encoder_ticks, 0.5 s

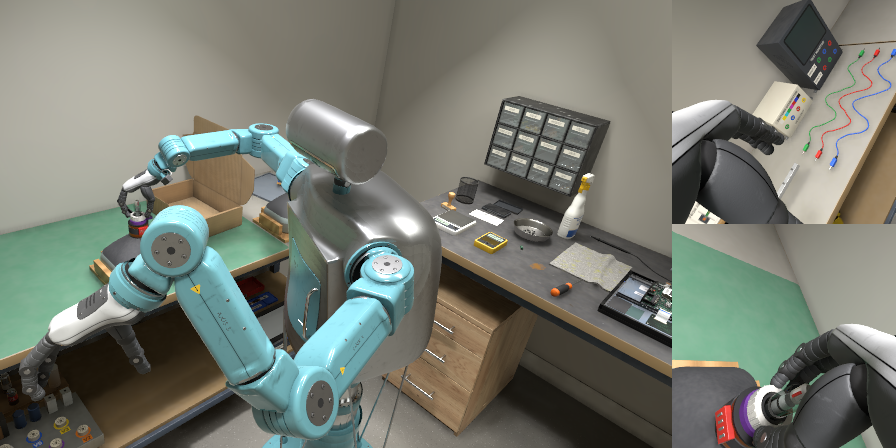R joints 121 89 -113 110 64 -63 48, 472 -491 208, 0 1 -100, 94 -35 0, 35, tips 15 23 124, 24 73 125, 7 73 125. L joints 86 41 -23 90 51 -115 19, 551 352 420, 0 0 -100, -100 0 0, 96, tips 15 12 123, 21 -106 124, 4 -106 125. Torso joints 296. Base. Camera 492 863 909, -39 -80 -47, -92 37 12
3419,3066,761,3305,2775,1333,2595,35,15,23,124,24,73,125,7,73,125,3025,2512,1790,3072,2629,743,2261,96,15,12,123,21,-106,124,4,-106,125,296,0,0,2048

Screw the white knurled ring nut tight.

3425,2817,696,3216,2784,922,3392,20,16,34,122,23,66,123,7,67,124,3034,2514,1785,3071,2634,741,2264,96,15,12,123,21,-106,124,4,-106,125,293,0,0,2048
